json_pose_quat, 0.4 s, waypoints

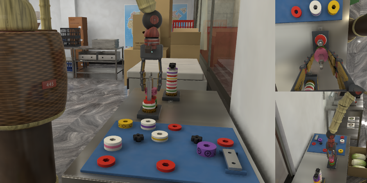R 429 357 117, 0 0 -100, -93 -36 0, 52. Base. Camera 935 -570 361, -51 82 -25, 85 53 0
{"arm": {"position": [0.429, 0.357, 0.117], "rotation": [0.001, 0.826, -0.564, -0.001], "gripper": 0.052}, "base": [0.000, 0.000, 0.000]}

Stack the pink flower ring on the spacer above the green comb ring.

{"arm": {"position": [0.429, 0.357, 0.103], "rotation": [-0.002, 0.826, -0.564, -0.001], "gripper": 0.043}}
